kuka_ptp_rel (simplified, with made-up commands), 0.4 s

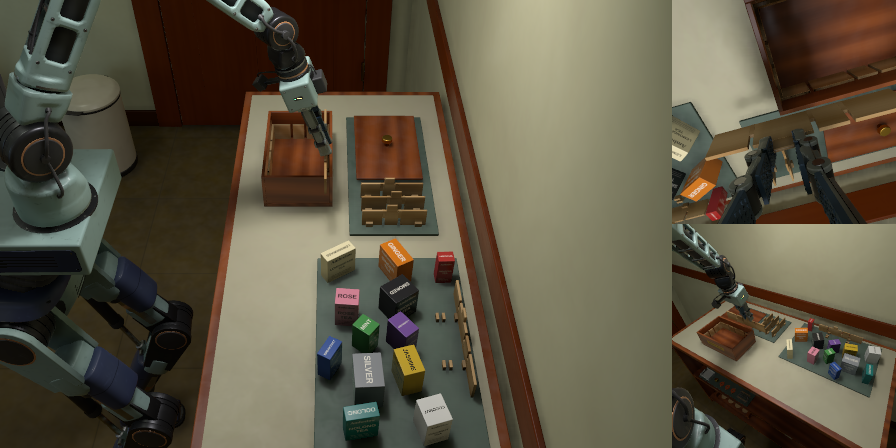R joints -39 27 -13 108 -4 29 33, 523 230 192, 31 2 -95, 1 100 2, 23. Torso joints 369. Base. Camera 528 -906 1077, 1 71 -71, 100 -1 1

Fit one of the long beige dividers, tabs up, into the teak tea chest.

PTP_REL {A1 -11.53, A2 2.21, A3 -2.00, A4 -1.27, A5 -2.27, A6 0.62, A7 12.05}
GRIP(10.4)
